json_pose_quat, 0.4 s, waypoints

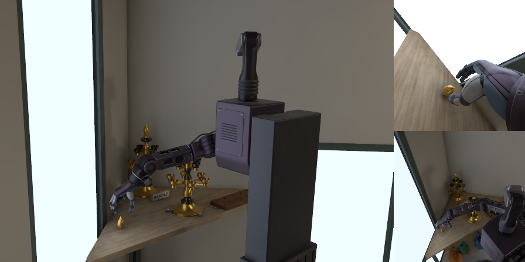R 481 191 79, 0 0 -100, 50 86 0, 41, tips 12 13 105, 20 66 105, 5 66 105, -8 34 55, -18 33 50. Base. Camera -804 1033 704, 71 -68 -20, -69 -73 2
{"arm": {"position": [0.481, 0.191, 0.079], "rotation": [0.000, 0.260, 0.966, 0.001], "gripper": 0.041, "thumb": [0.012, 0.013, 0.105], "index": [0.020, 0.066, 0.105], "middle": [0.005, 0.066, 0.105], "ring": [-0.008, 0.034, 0.055], "little": [-0.018, 0.033, 0.050]}, "base": [0.000, 0.000, 0.000]}

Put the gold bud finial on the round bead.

{"arm": {"position": [0.491, 0.195, 0.037], "middle": [0.006, 0.066, 0.105], "little": [-0.018, 0.032, 0.050]}}
